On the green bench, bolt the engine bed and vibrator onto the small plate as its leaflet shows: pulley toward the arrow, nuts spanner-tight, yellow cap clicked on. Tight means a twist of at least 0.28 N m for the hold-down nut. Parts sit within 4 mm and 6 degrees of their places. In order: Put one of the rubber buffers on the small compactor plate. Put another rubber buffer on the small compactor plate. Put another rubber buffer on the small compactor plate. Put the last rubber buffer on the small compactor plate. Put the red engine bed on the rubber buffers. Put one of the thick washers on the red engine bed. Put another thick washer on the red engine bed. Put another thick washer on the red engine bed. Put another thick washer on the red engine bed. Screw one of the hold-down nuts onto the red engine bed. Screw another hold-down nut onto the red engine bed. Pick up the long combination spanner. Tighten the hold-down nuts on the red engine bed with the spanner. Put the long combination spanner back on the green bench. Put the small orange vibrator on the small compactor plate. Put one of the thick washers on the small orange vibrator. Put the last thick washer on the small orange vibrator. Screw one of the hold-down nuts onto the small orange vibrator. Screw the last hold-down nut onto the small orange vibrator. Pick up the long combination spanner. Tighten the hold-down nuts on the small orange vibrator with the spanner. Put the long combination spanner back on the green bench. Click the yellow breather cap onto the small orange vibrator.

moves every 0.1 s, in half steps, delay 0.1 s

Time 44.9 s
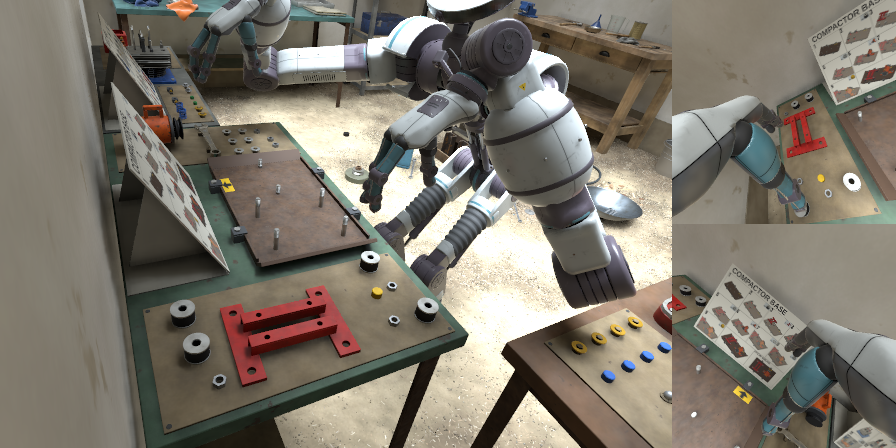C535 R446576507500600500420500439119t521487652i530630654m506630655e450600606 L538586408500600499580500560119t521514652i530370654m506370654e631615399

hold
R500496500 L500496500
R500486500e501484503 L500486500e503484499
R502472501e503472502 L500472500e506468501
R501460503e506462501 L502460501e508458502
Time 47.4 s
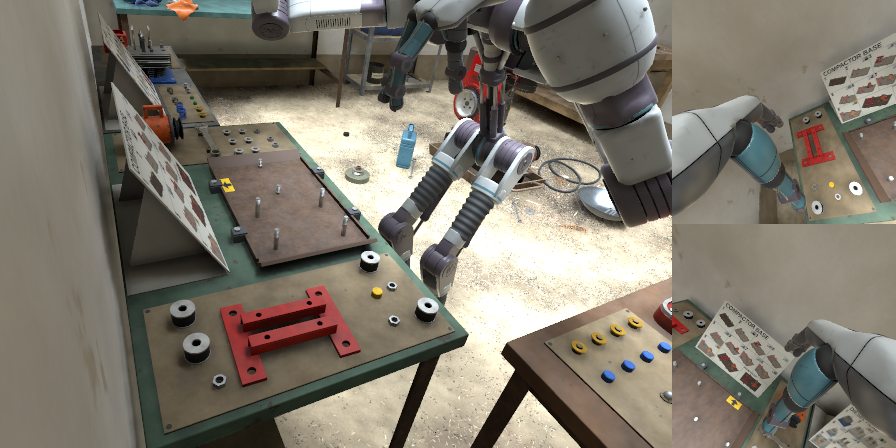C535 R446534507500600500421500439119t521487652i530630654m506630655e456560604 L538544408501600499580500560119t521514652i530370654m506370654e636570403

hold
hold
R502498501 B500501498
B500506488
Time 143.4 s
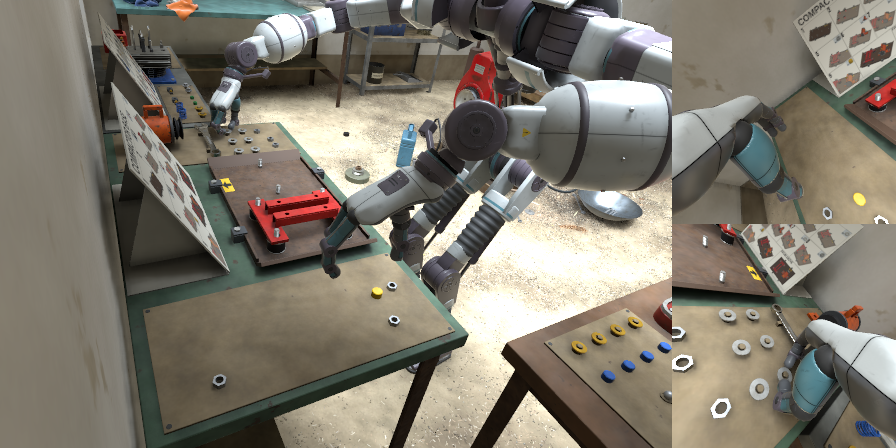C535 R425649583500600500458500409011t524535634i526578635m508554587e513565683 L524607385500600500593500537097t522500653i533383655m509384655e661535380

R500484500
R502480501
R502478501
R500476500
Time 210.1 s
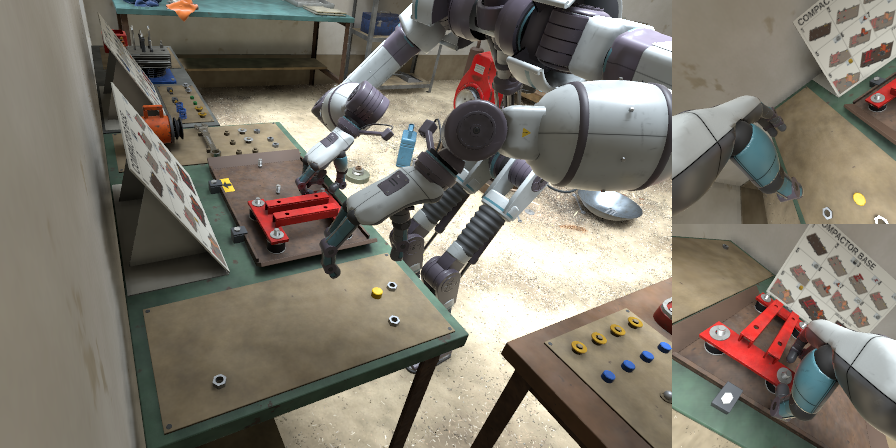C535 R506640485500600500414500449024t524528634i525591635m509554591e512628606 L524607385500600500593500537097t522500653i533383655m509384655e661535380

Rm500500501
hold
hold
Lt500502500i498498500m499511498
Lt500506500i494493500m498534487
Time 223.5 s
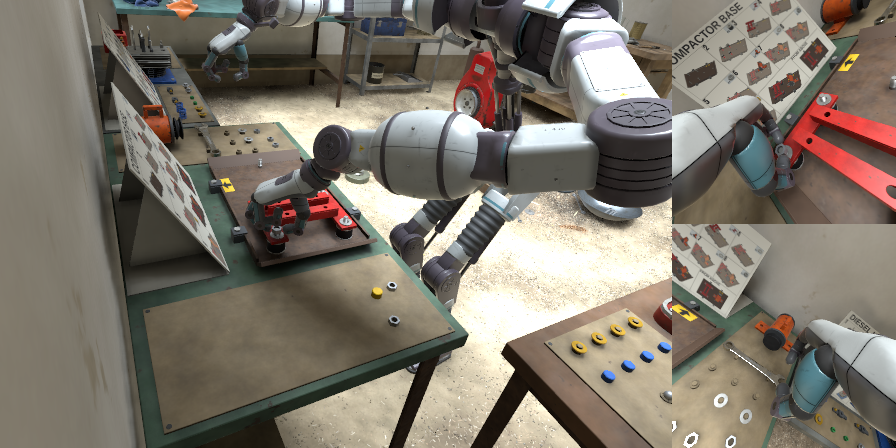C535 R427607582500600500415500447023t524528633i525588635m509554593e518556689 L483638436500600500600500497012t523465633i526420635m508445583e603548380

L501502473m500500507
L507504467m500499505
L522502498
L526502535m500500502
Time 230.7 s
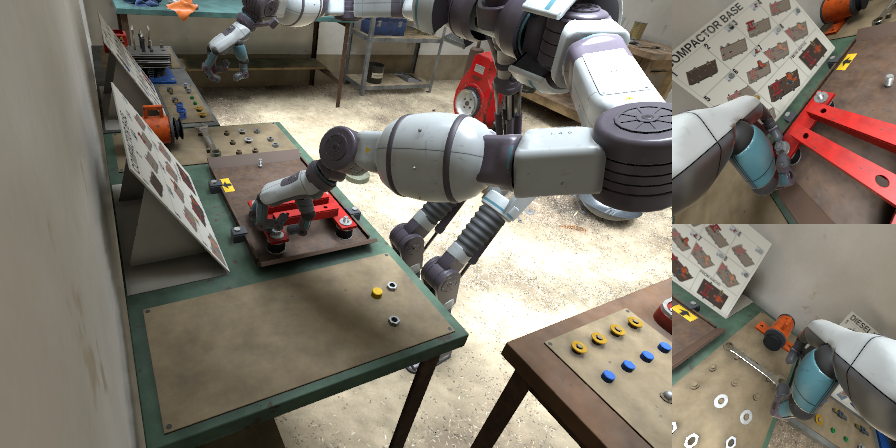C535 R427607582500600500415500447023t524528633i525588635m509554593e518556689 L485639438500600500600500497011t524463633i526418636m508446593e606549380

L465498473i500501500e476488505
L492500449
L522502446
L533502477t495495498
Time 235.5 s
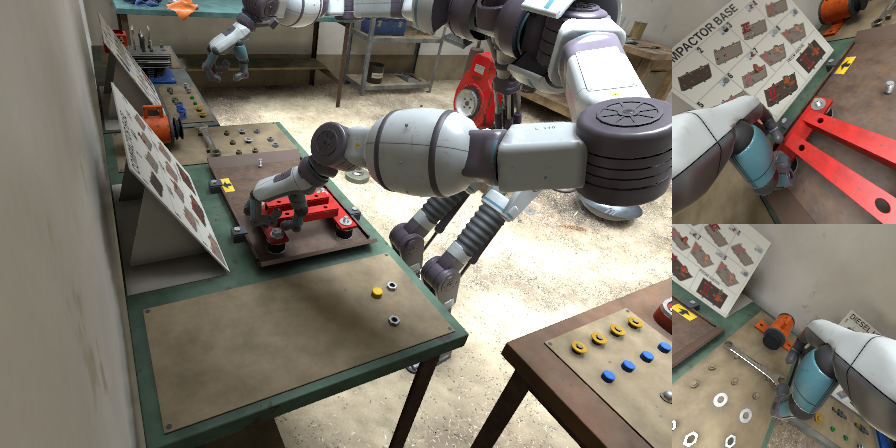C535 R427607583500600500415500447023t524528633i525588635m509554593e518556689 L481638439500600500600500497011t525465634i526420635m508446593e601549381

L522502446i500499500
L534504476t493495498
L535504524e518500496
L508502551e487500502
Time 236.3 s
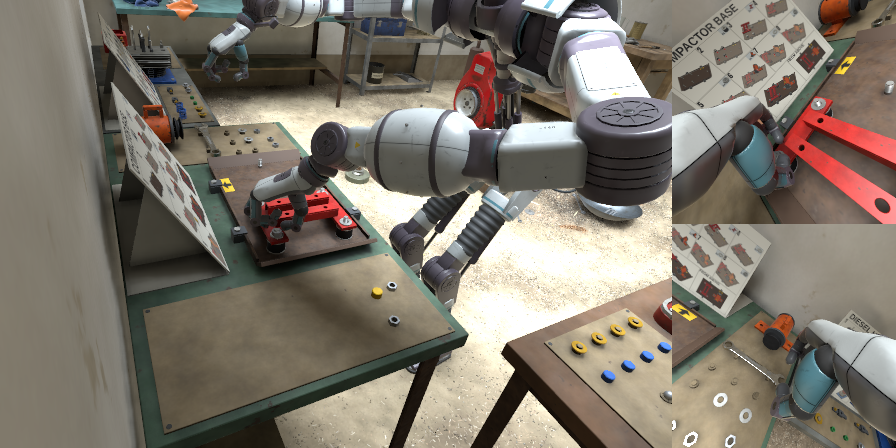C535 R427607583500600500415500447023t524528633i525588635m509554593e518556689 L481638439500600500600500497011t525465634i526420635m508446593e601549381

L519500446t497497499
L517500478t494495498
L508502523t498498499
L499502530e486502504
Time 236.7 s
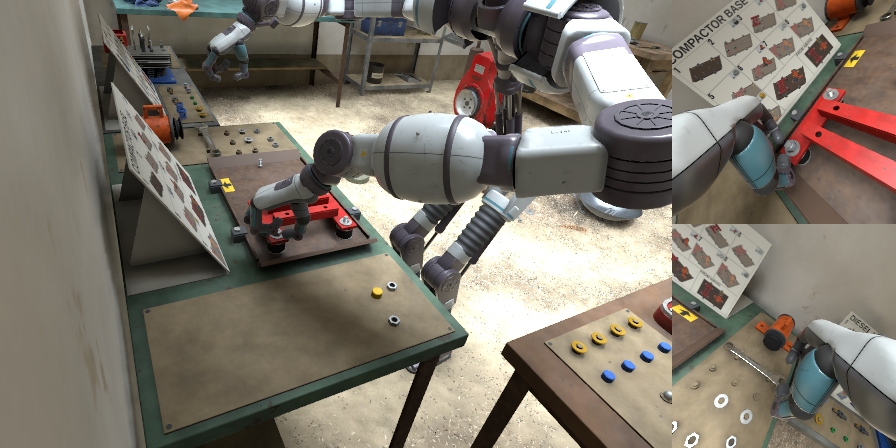C535 R427606582500600500415500447023t524528633i525588635m509554593e518556689 L483638433500600500600500498010t524464633i526420635m508446593e605548380

L498500515e493494501
Lt500501500
hold
hold
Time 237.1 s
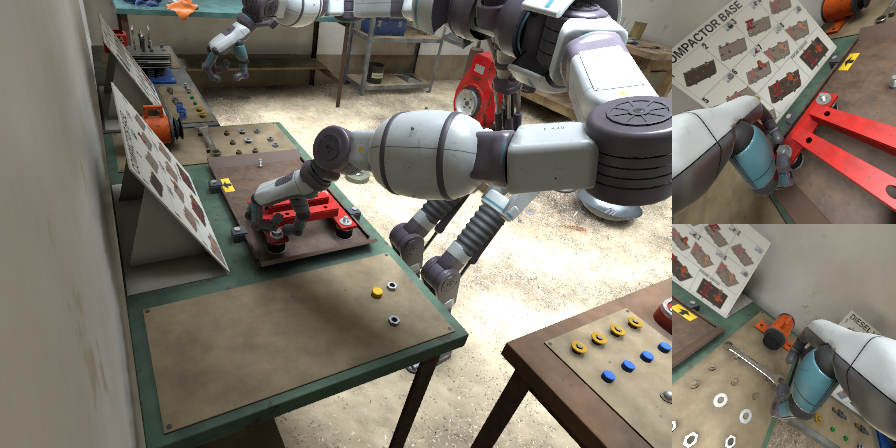C535 R427607583500600500415500447023t524528633i525588635m509554593e518556689 L483638436500600500600500497010t524463633i526420635m508446593e603548380

hold
L506486497500498500500
L515474490500494500500
L531476478500486500500
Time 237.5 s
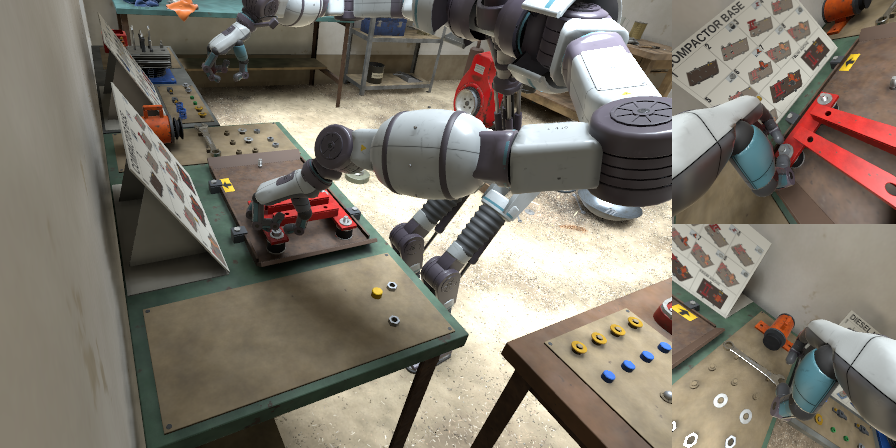C535 R427607582500600500415500447023t524528633i525588635m509554593e518556689 L484636435500600500600500499011t524464633i526420635m508446593e604548380

L545488468500476500500
L553496463500468500500
L557500461500464500500t500502500i499498500e554502494
L557502461498464499500t500503500i499496500e551498494
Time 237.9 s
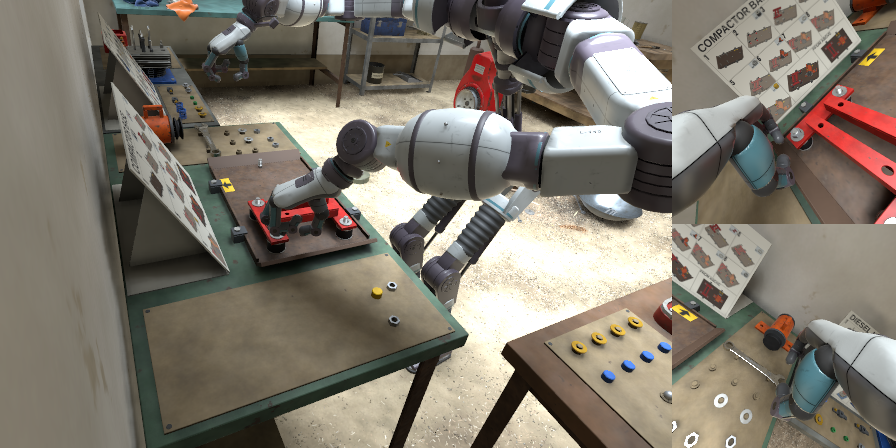C535 R427607582500600500415500447023t524528633i525588635m509554593e518556689 L494634428499600500598500518011t524464633i526420635m508446593e614548378

L557502461498466499500e550500496
L557504461499466497500i500498500e550502496
L558504459499464497500e548500497
L558502459500464500500e546498500
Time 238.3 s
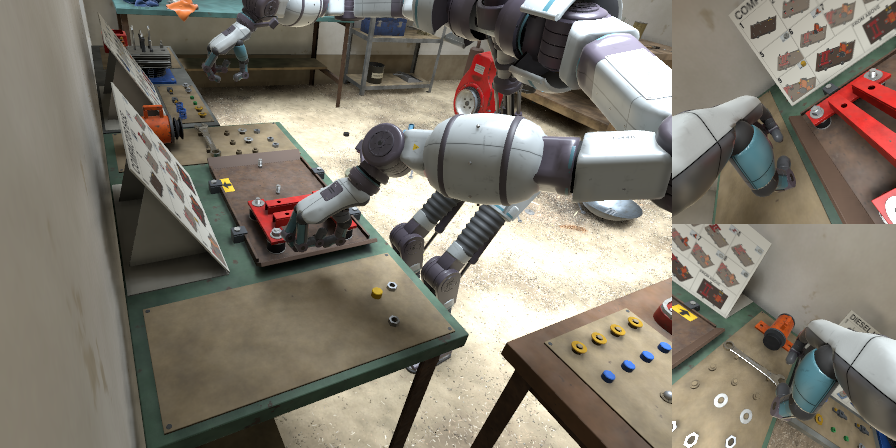C535 R427607582500600500415500447023t524528633i525588635m509554593e518556689 L506634420500600500590500543015t524467633i526416635m508446593e626548377

L558502462500464500500e546498500
L557504461498466499500e541496500
L557504461499466497500
L558502459499464497500
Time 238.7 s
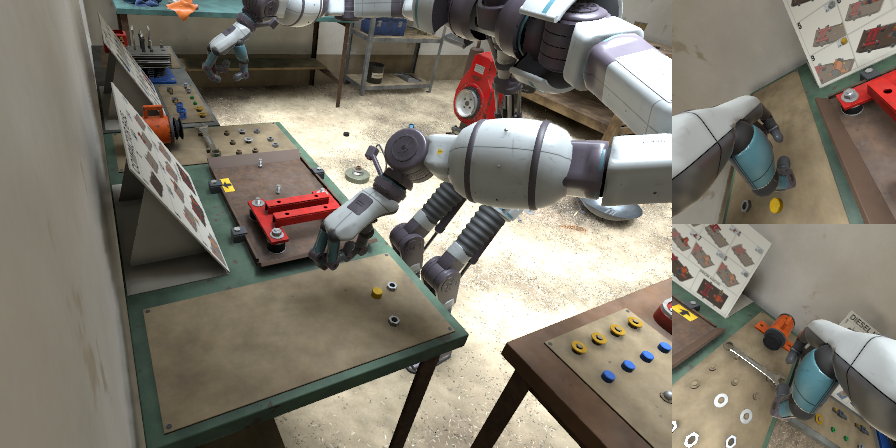C535 R427607582500600500415500447023t524528633i525588635m509554593e518556689 L519635411499600500576500565015t524467633i526416635m508446593e636547377

L558504462499464497500
L558504462498466499500
L557504461498466499500
L558504459499464497500
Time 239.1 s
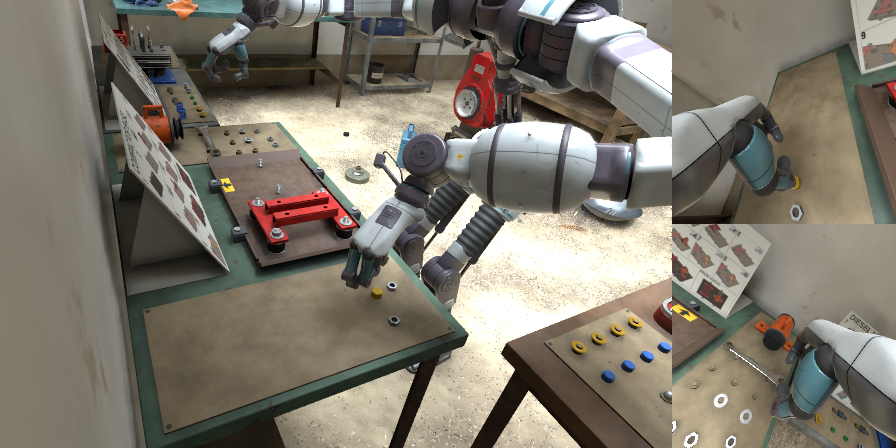C535 R427607582500600500415500447023t524528633i525588635m509554593e518556689 L531635402499600500556500583015t524467633i526416635m508446593e645547378

L557504461499464497500
L554504461501466498500
L552508465501468498500e523488504
L543510469498474499500
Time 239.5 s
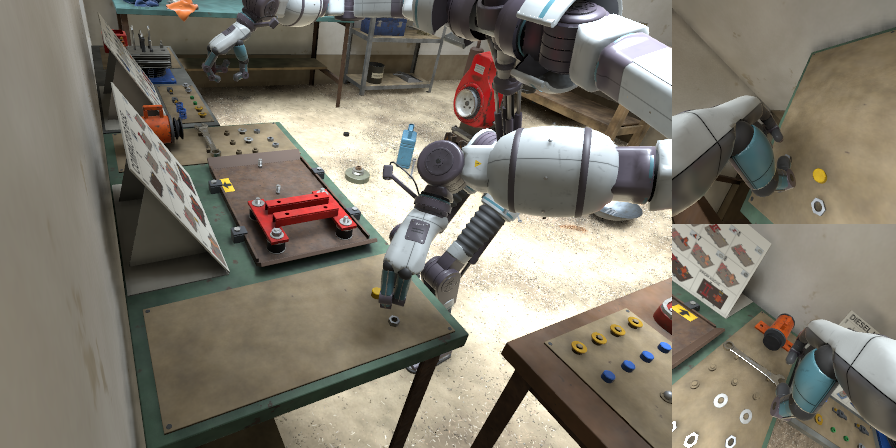C535 R427607582500600500415500447023t524528633i525588635m509554593e518556689 L544636394500600501532499595015t524467633i526416635m508446593e653546379

L532510476498480499500
L521516487499486497500
L510518494
hold
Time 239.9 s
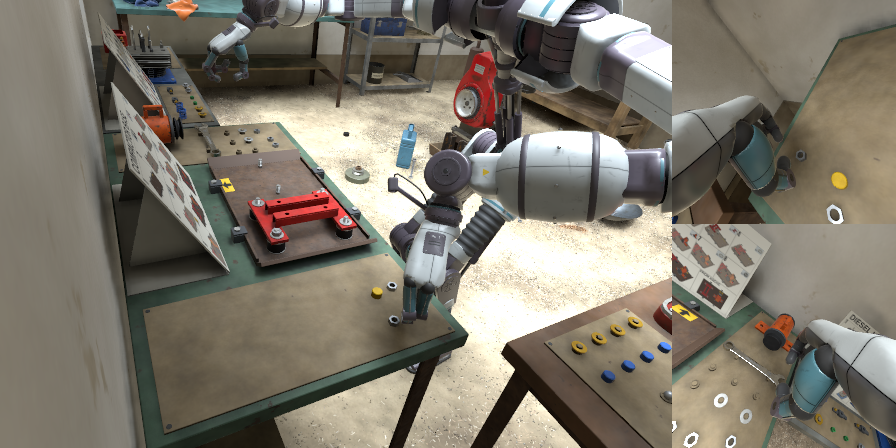C535 R427607582500600500415500447023t524528633i525588635m509554593e518556689 L550639389500600500519500598015t524467633i526416635m508446593e656544379

L500504500500500500500
hold
hold
L487514502
L478530506
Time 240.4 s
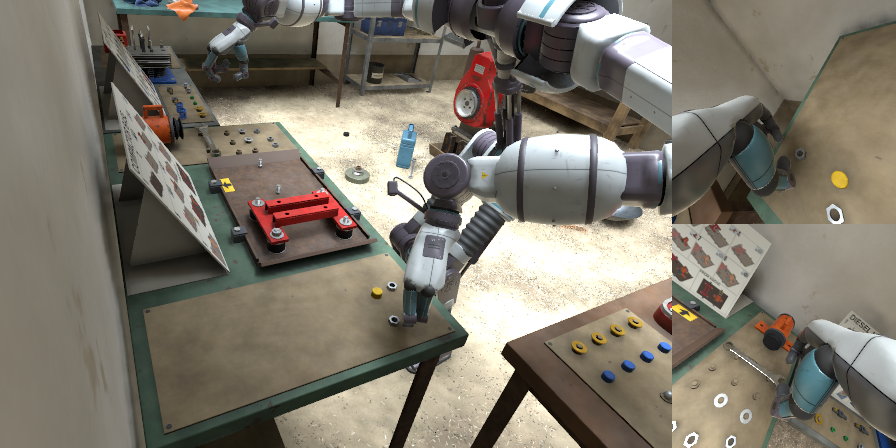C535 R427607582500600500415500447023t524528633i525588635m509554593e518556689 L550640389500600500519500598015t524467633i526416635m508446593e656545379

L478542506500502500500
L486542504
L495532502
L499518502
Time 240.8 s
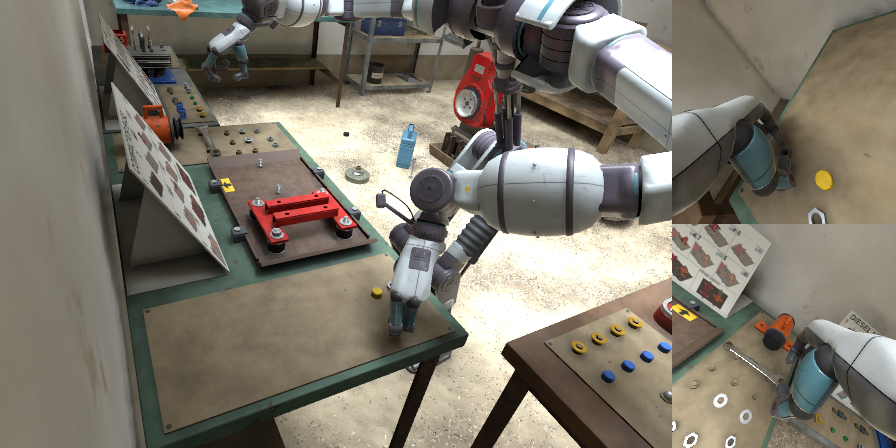C535 R427607582500600500415500447023t524528633i525588635m509554593e518556689 L546649390500600500520500598015t524467633i526416635m508446593e650549379

L502510501
hold
hold
hold
hold
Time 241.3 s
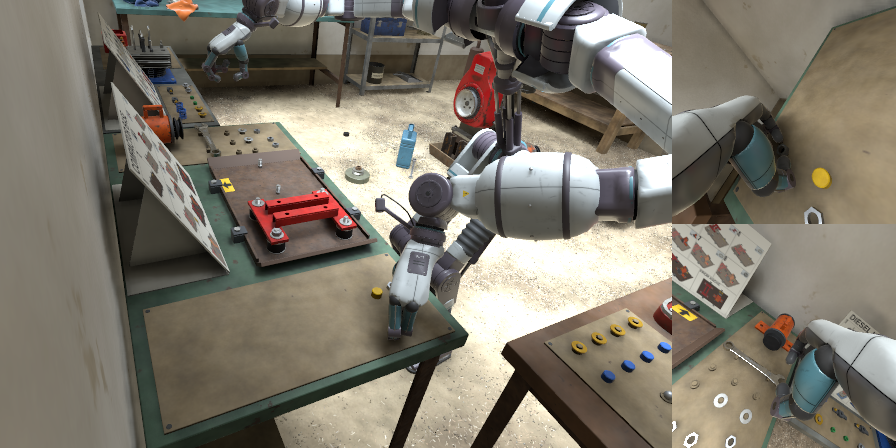C535 R427607582500600500415500447023t524528633i525588635m509554593e518556689 L546651390500600500520500598015t524467633i526417635m508446593e649550379

hold
L500502500
hold
L500502500t500497500i500504500
Lt500496500i500505500
hold
Lt500497500i500505500
L500502500i500505500
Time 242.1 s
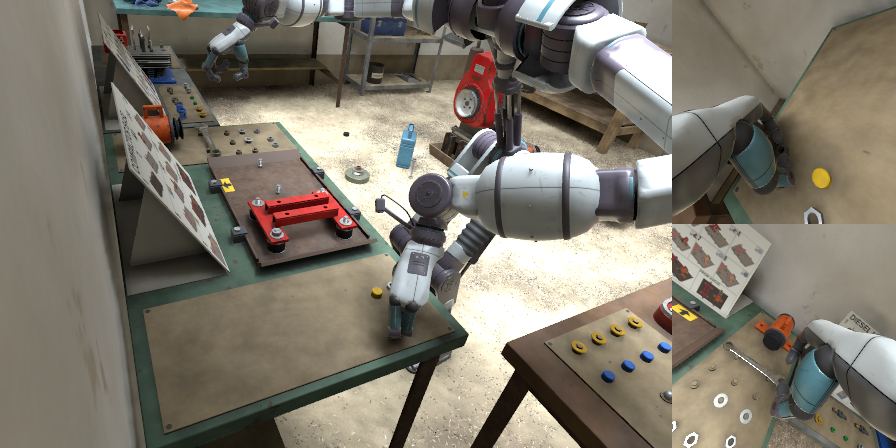C535 R427607582500600500415500447023t524528633i525588635m509554593e518556689 L546651390500600500520500598009t524463633i526421635m508446593e649550379

hold
Lt500498500i500504500
Lt500501500i500501500
Lt500499499i500502499m500500497
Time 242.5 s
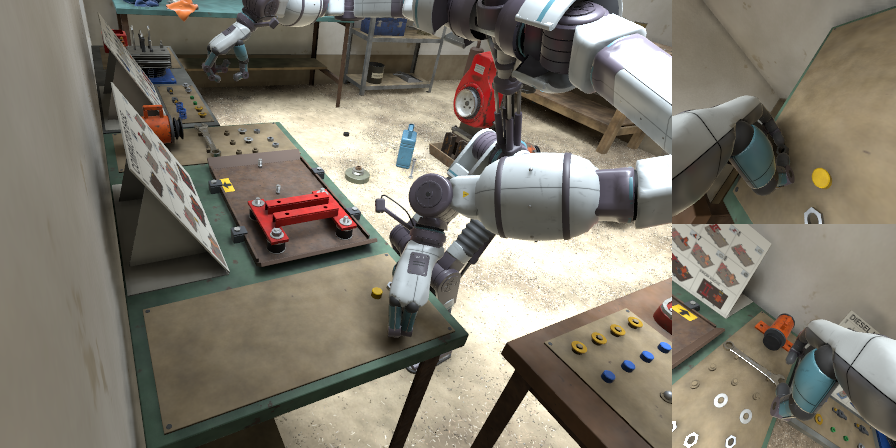C535 R427607582500600500415500447023t524528633i525588635m509554593e518556689 L546651390500600500520500598006t524462633i527425635m508446593e649550379

Lm500501496
Lt501496499i501503499
L500502500m500500496
Lm500500496
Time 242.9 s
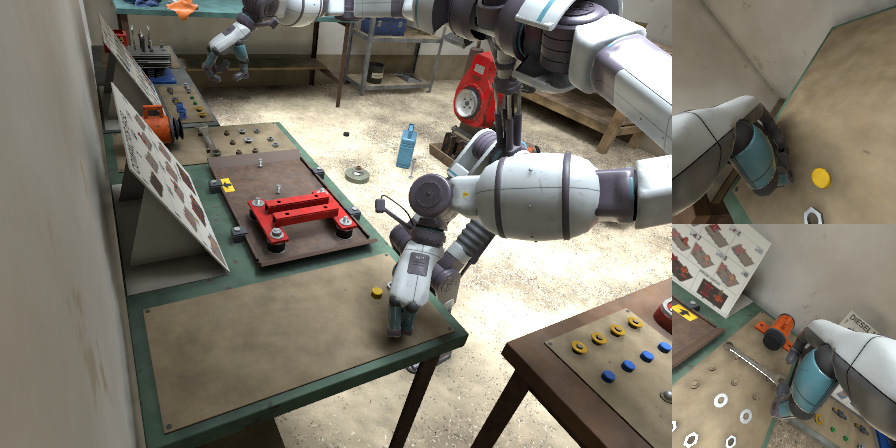C535 R427607582500600500415500447023t524528633i525588635m509554593e518556689 L546651390500600500520500598005t524462633i527426634m509447589e649550379

Lm500500496
Lm500500496
L500498500m500500496
L500492500
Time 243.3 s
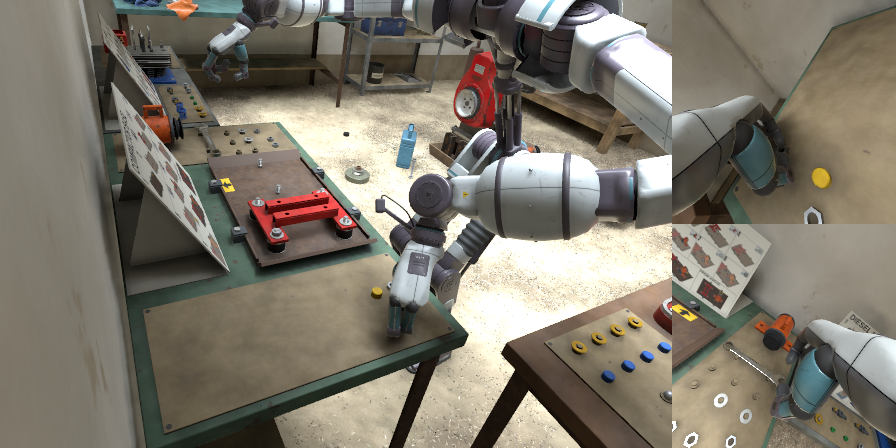C535 R427607582500600500415500447023t524528633i525588635m509554593e518556689 L546651390500600500520500598005t524461633i527426635m509446584e649550379

L498486499i500504499m500499498
L500482500
L497482510
L493482524500504500500
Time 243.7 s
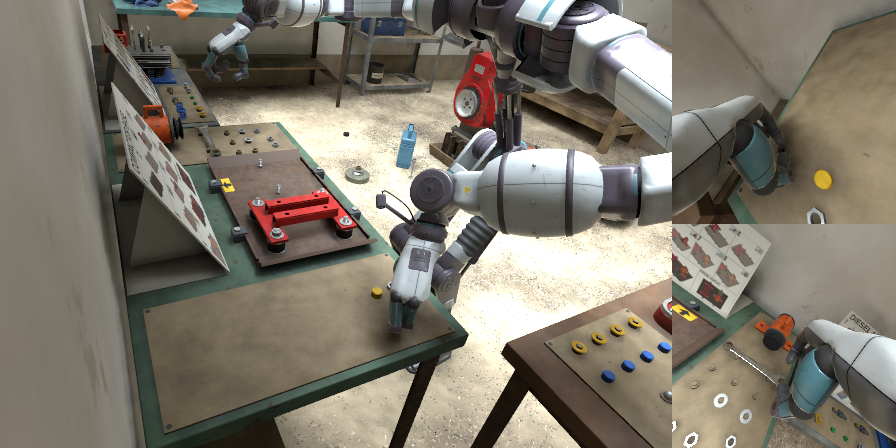C535 R427607582500600500415500447023t524528633i525588635m509554593e518556689 L546648390500600500520500598005t524461633i527426635m509445581e650549379

L486480545500510500500
L480478564500514500500
L474478582500516500500
L470478591500518500500e447512496
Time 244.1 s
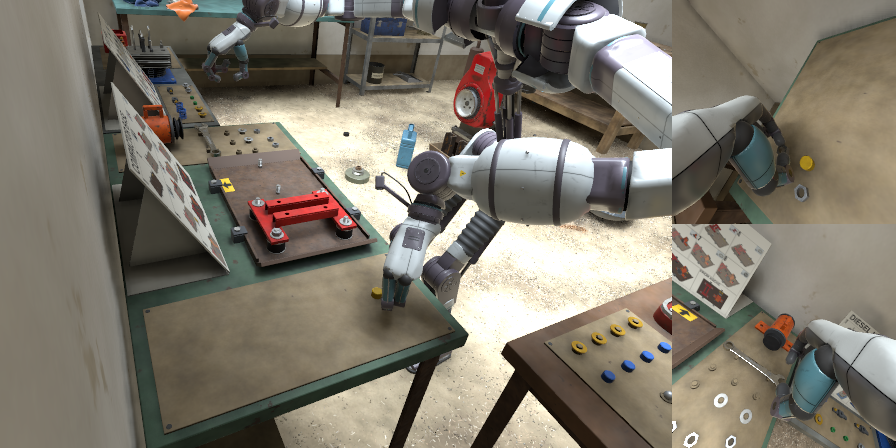C535 R427607582500600500415500447023t524528633i525588635m509554593e518556689 L543643402500600500527500596005t524461633i527426635m509445581e647550378

L469478595500518500500e437512497
L469478595500518500500e435514498
L469478595501520498500e430518502
L469478595501520498500e427518503
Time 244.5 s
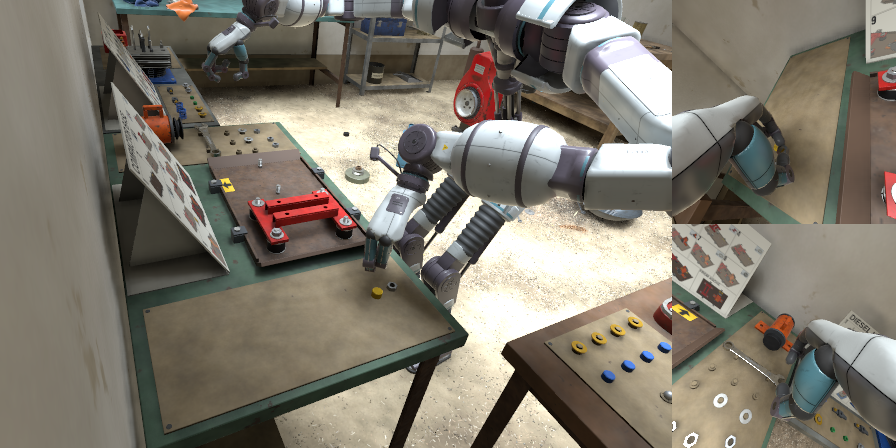C535 R427607582500600500415500447023t524528633i525588635m509554593e518556689 L536639422499600500540501591005t524461633i527426635m509445581e635553378

L470476593500518500500e424518505
L472480590500518500500e422518509
L474484582501516498500e425516511
L478488568501514498500e436514512
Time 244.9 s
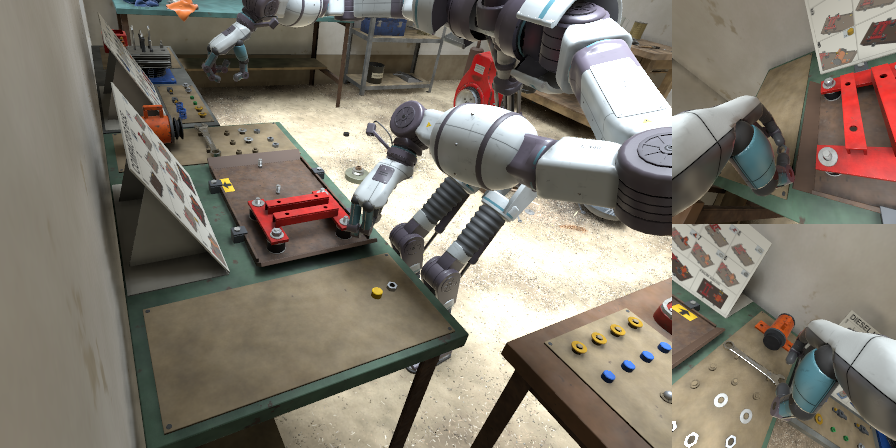C535 R427607582500600500415500447023t524528633i525588635m509554593e518556689 L530634442500600499553501585005t524461633i527426635m509445581e619557379

L483496550502510501500e455512511
L490506529502506501500
L497508514
hold
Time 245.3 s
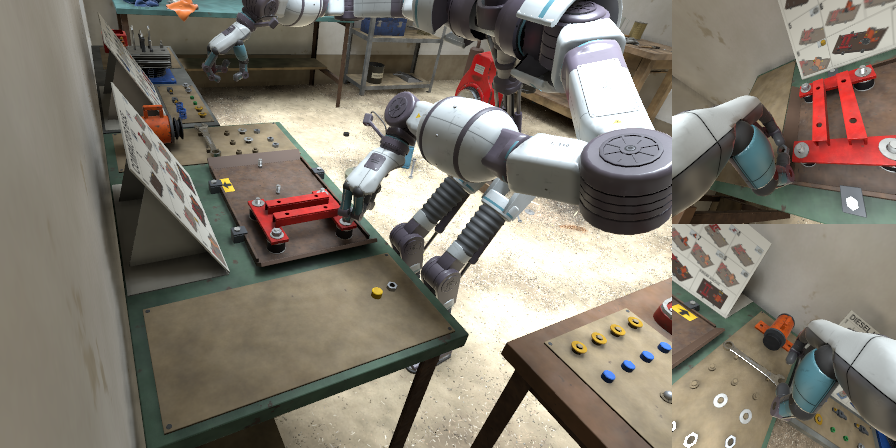C535 R427607582500600500415500447023t524528633i525588635m509554593e518556689 L527634451500600500558500581005t524461633i527426635m509445581e608560381

hold
hold
L496500503
L493500505
L492500507
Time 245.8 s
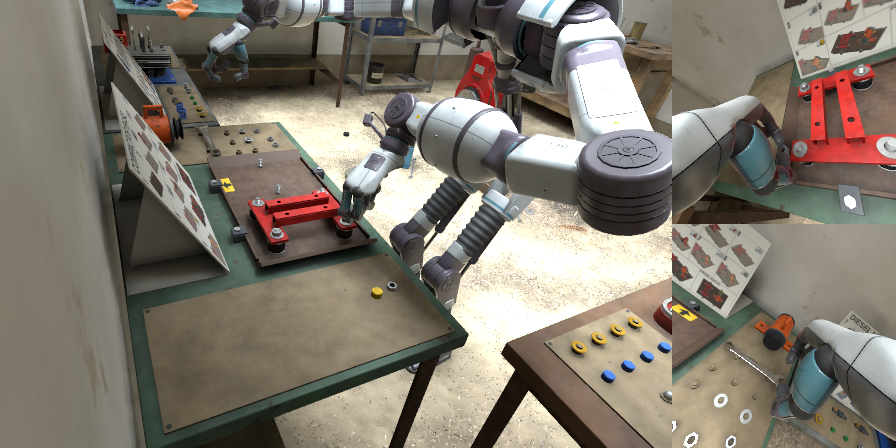C535 R427607582500600500415500447023t524528633i525588635m509554593e518556689 L527634452500600500558500581005t524461633i527426635m509445581e607560382

L490498506
L490498506
L490500506
L490502506
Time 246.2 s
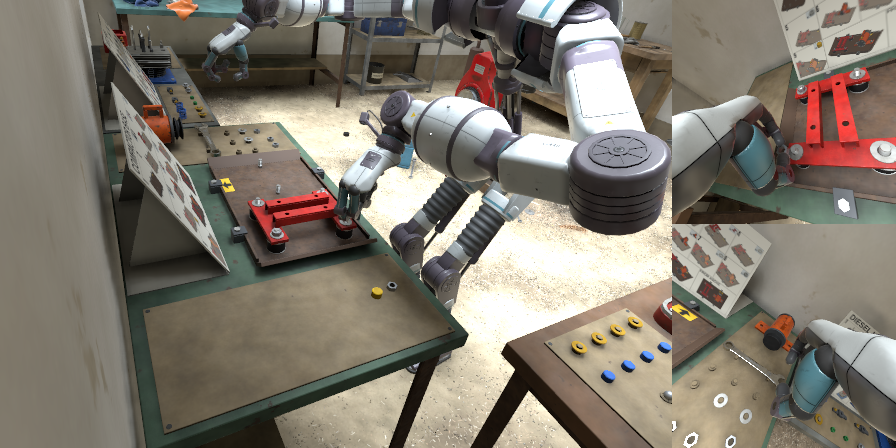C535 R427607582500600500415500447023t524528633i525588635m509554593e518556689 L525634453500600500558500581005t524461633i527426635m509445581e605561382

L490502506
L492502507
L493502505
L494504503
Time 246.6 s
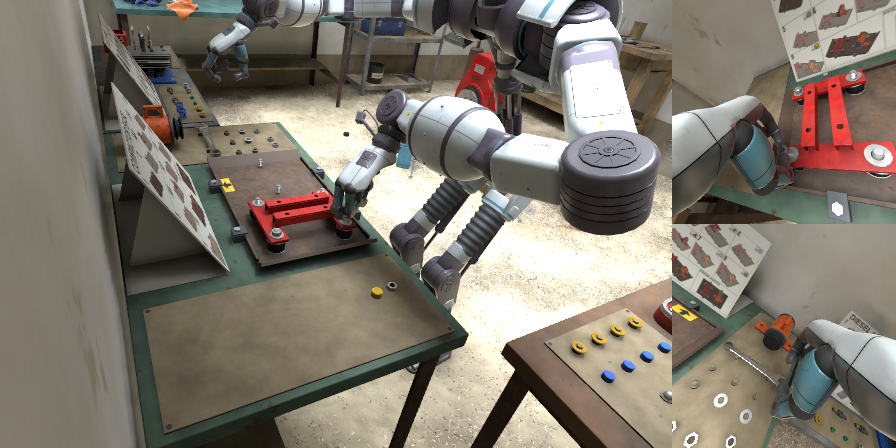C535 R427607582500600500415500447023t524528633i525588635m509554593e518556689 L523634455500600500558500581005t524461633i527426635m509445581e602562383

L496504503
L500506500
L500506500
L500508500
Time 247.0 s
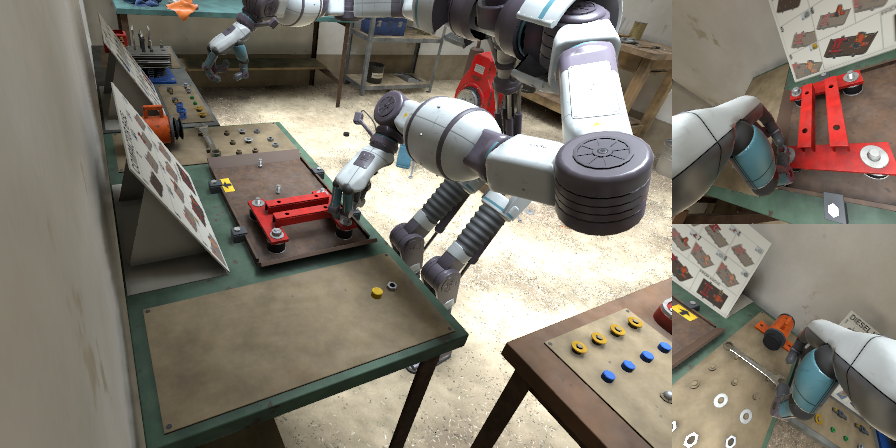C535 R427607582500600500415500447023t524528633i525588635m509554593e518556689 L522635455500600500558500581005t524461633i527426635m509445581e601563384

L500508500
L500510500
L500512500
L500510500
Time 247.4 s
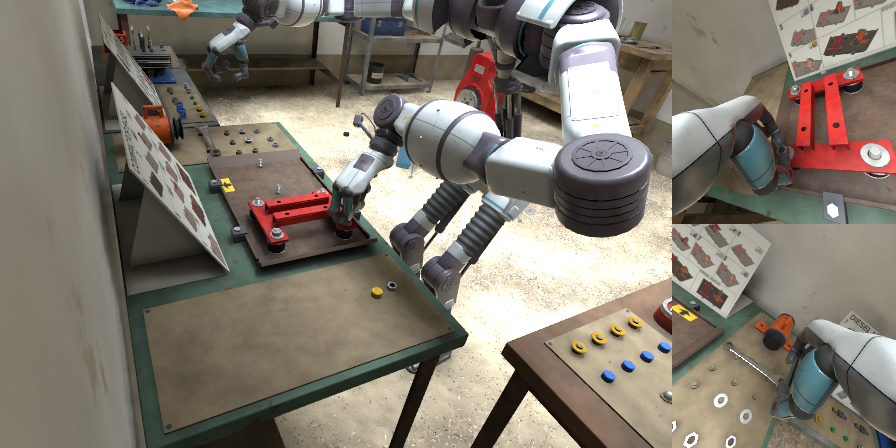C535 R427607582500600500415500447023t524528633i525588635m509554593e518556689 L522637455500600500558500581005t524461633i527426635m509445581e601564384

hold
L500500500
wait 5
Lt500498500i500502499
L501500503t500499500i500501500
Lt500501500i500499500
hold
Lt500502500i500499500
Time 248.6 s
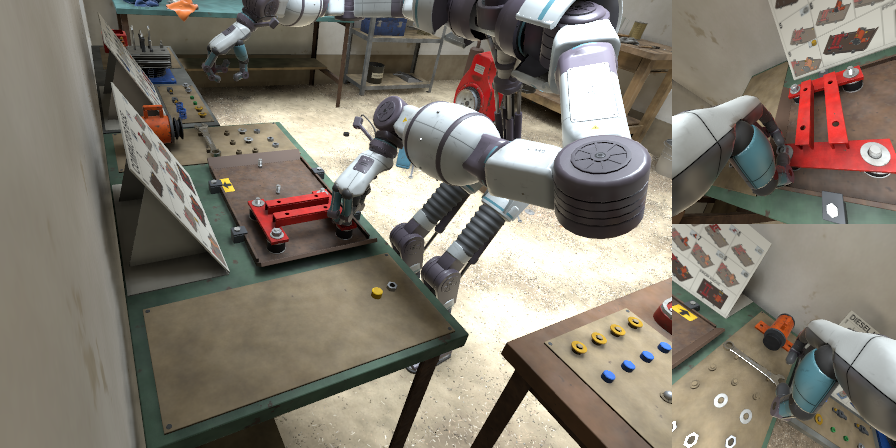C535 R427607582500600500415500447023t524528633i525588635m509554593e518556689 L522637455500600500558500581007t524462633i527425635m509445581e601564384

Lt500502500i500499500
Lt500503500i499497500
Lt500502500
Lt501500500i500498499
Lt500499500i500498499m500501505
L508502493i500498500m500500507
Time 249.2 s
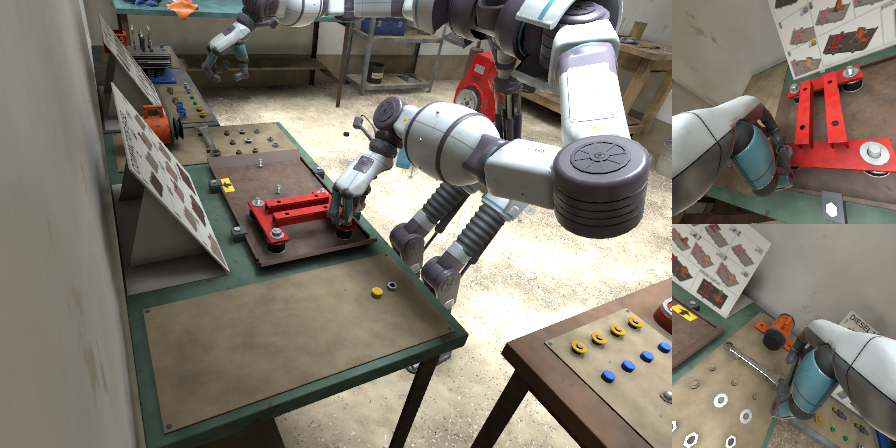C535 R427607582500600500415500447023t524528633i525588635m509554593e518556689 L522638455500600500558500581011t524465633i526422635m509445581e601564384

L525506484498502499500m500500508
L527506492m500500507
L509502526500500500500
L479500541m500500503
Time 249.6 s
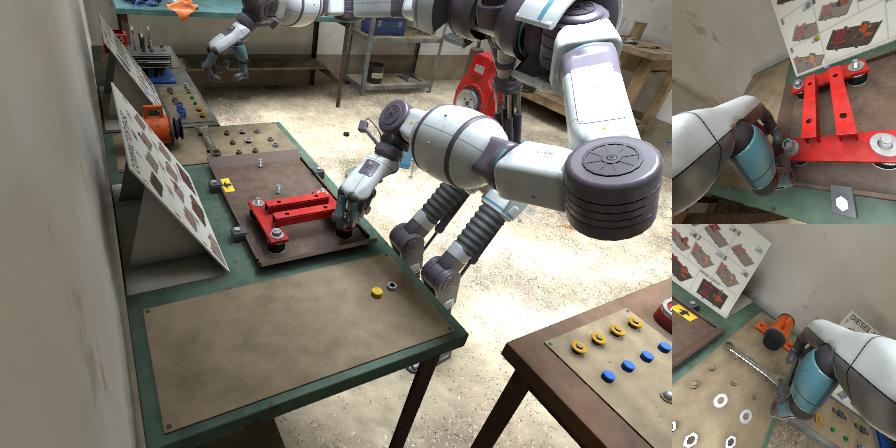C535 R427607582500600500415500447023t524528633i525588635m509554593e518556689 L526638453500600499559500581011t524464633i526420635m509446590e605564383

L452502528e442508518
L453502501i501506498
L482500467
L520498456i500501500
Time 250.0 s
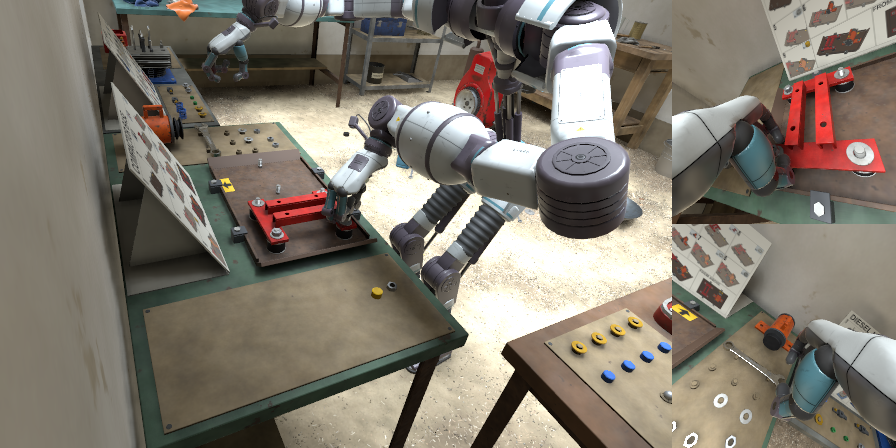C535 R427607583500600500415500447023t524528633i525588635m509554593e518556689 L518639458500600500558500581011t524464633i526419635m509446593e596566386

L548498472
L547500499e530496492
L516502532t498497499e480508507
L480502544t500499500e446516518
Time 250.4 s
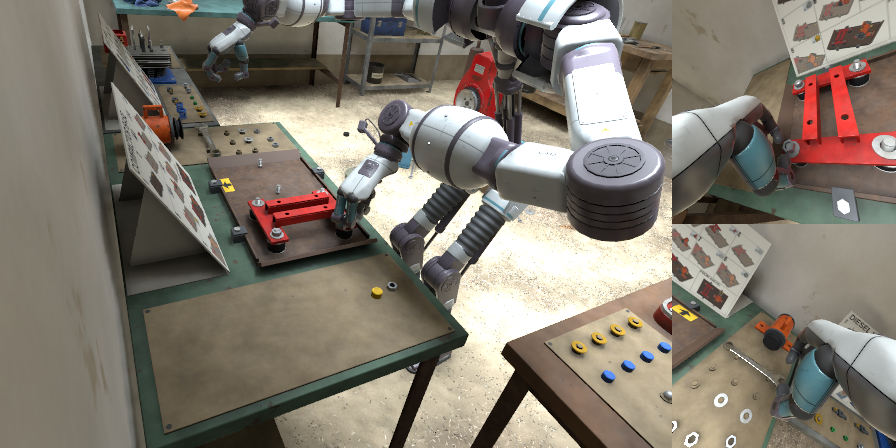C535 R427606582499600500415500447023t524528633i525588635m509554593e518556689 L526638453500600500558500581011t524464633i526420635m509446593e605564383

L452500528e444512519
L455500502e470500508
L484500468e518486492
L520498456e551482483
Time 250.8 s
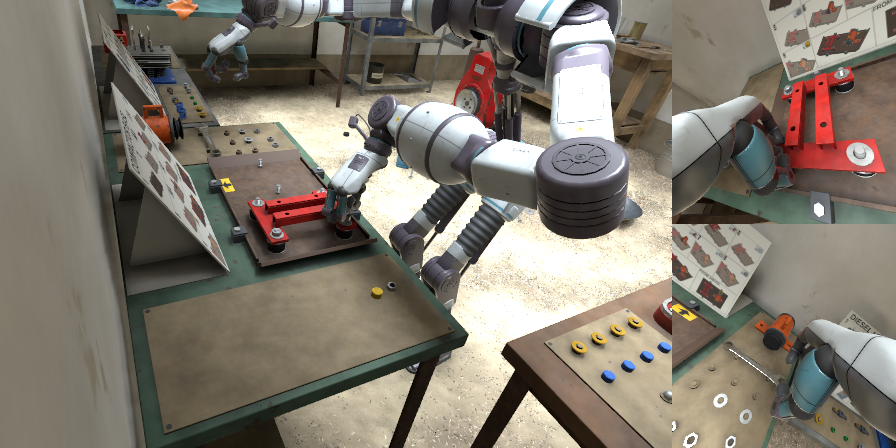C535 R427607583500600500415500447023t524528633i525588635m509554593e518556689 L519639458501600500558500581010t524464633i526419636m509446593e596566386

L548500472e555488483
L547502499
L516500532t498497499
L480500544t499499500
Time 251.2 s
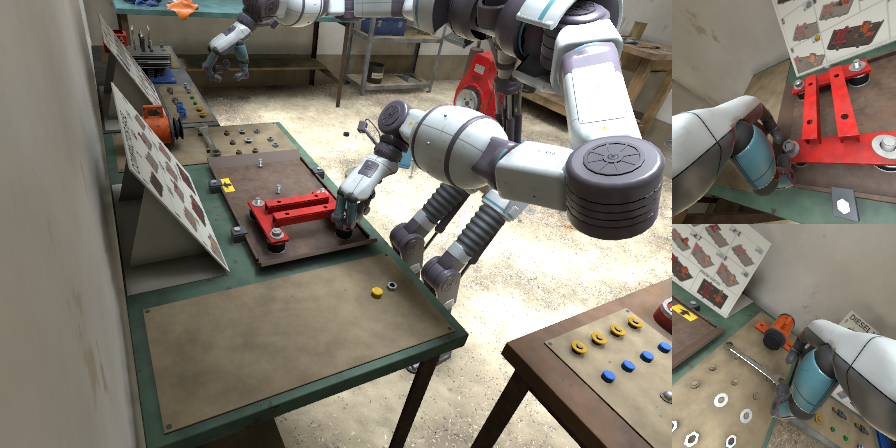C535 R427606582500600500415500447023t524528633i525588635m509554593e518556689 L526638453500600500558500581011t525464633i526420635m509446593e605564383

L452502528e444510519
L455502502e467496509
L484500468i501503499e517484491
L520500456e550482480
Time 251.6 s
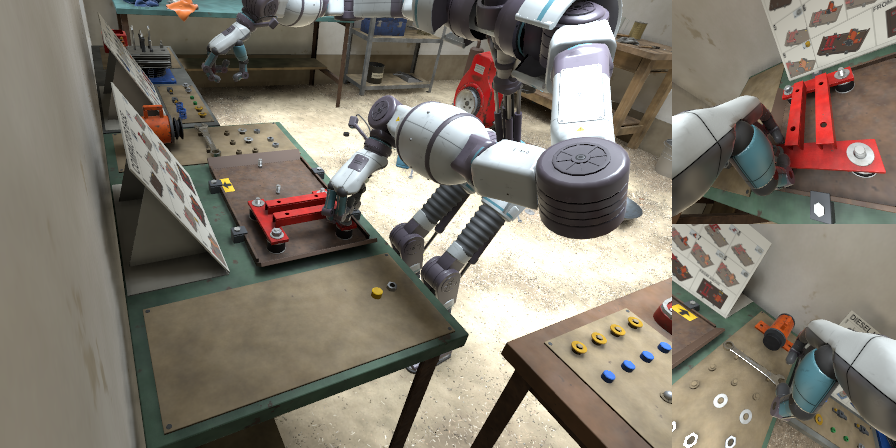C535 R427607583500600500415500447023t524528633i525588635m509554593e518556689 L518639458500600500558500581010t524463633i526419636m509446593e596566386

L548498472
L547500499
L516500532
L480502544
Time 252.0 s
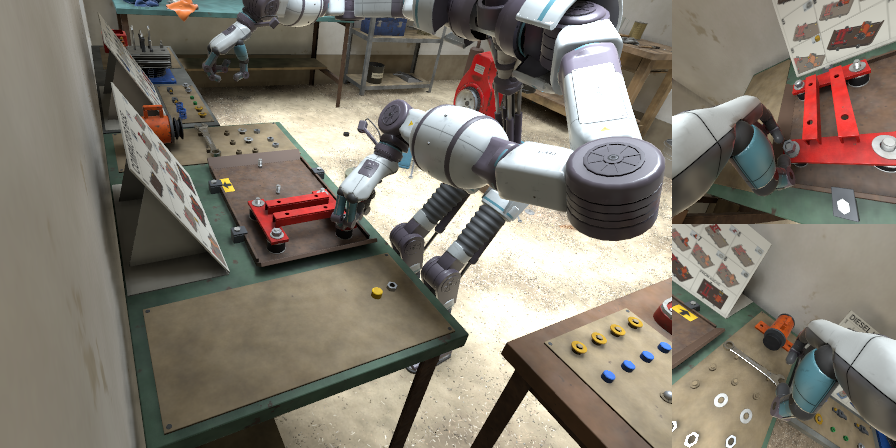C535 R427606582499600500415500447023t524528633i525588635m509554593e518556689 L526638453500600500558500581011t524464634i526420635m509446593e605564383

L452502528e442508518
L454502504e466494508
L484498468i500503499e517484491
L520498456e552482481
